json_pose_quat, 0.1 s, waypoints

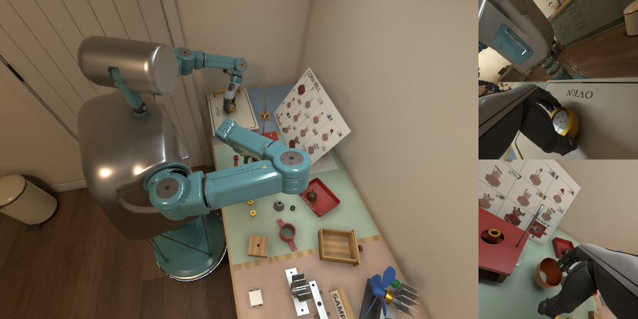R 400 -114 908, 0 0 -100, 77 -64 0, 72, tips 15 3 124, 21 90 125, 4 90 126. L 497 341 830, 0 0 -100, 78 63 0, 60, tips 15 -9 124, 22 -83 126, 4 -83 126. Base. Camera 121 -550 1666, 25 53 -81, 89 -46 -4
{"right": {"position": [0.400, -0.114, 0.908], "rotation": [0.000, 0.906, 0.423, -0.001], "gripper": 0.072, "thumb": [0.015, 0.003, 0.124], "index": [0.021, 0.090, 0.125], "middle": [0.004, 0.090, 0.126]}, "left": {"position": [0.497, 0.341, 0.830], "rotation": [0.001, 0.431, 0.903, 0.001], "gripper": 0.060, "thumb": [0.015, -0.009, 0.124], "index": [0.022, -0.083, 0.126], "middle": [0.004, -0.083, 0.126]}, "base": [0.000, 0.000, 0.000]}

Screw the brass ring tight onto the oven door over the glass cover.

{"right": {"thumb": [0.015, 0.004, 0.124]}, "left": {"position": [0.496, 0.341, 0.830], "rotation": [0.000, 0.102, 0.995, 0.002], "gripper": 0.067, "thumb": [0.015, -0.006, 0.124], "index": [0.022, -0.088, 0.125], "middle": [0.004, -0.087, 0.126]}}
